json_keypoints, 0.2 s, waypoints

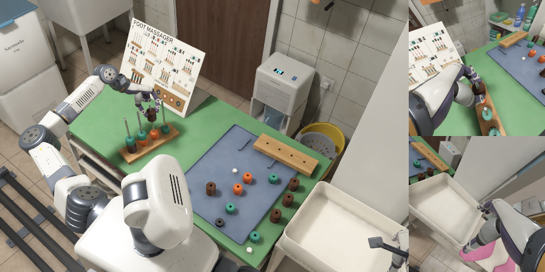R 354 -518 272, 0 0 -100, 100 0 0, 96, tips 15 -12 123, 21 106 124, 4 106 125, -13 107 122, -28 104 102. L 566 376 177, -19 -41 -89, -93 38 2, 28, tips 15 -24 124, 24 -66 125, 6 -68 125, -10 -43 56, -22 -42 51. Base. Camera -203 -269 1186, 57 31 -76, 48 -88 0
{"right": {"points": [354.4, -517.9, 391.9, 296.4, -517.9, 271.9, 412.4, -517.8, 271.9], "thumb": [14.9, -12.0, 123.1], "index": [21.1, 105.6, 124.2], "middle": [3.9, 106.3, 125.3], "ring": [-12.6, 106.7, 121.6], "little": [-28.1, 104.4, 102.2]}, "left": {"points": [588.9, 425.2, 283.9, 543.9, 385.2, 177.3, 588.6, 367.0, 176.2], "thumb": [14.8, -24.1, 124.3], "index": [24.2, -66.4, 125.2], "middle": [5.9, -68.4, 125.2], "ring": [-10.2, -43.1, 55.6], "little": [-21.9, -41.7, 50.6]}, "base": [0.0, 0.0, 0.000]}

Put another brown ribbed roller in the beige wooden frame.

{"right": {"points": [354.3, -517.9, 391.9, 296.3, -518.0, 271.9, 412.3, -517.9, 271.9]}, "left": {"points": [588.4, 426.1, 234.7, 550.4, 383.3, 127.9, 581.6, 370.7, 127.2], "thumb": [15.9, -38.8, 121.1], "index": [23.2, -60.1, 123.9], "middle": [5.8, -61.9, 123.0], "ring": [-10.4, -43.3, 55.2], "little": [-21.5, -41.6, 51.0]}, "base": [0.0, 0.1, 0.000]}
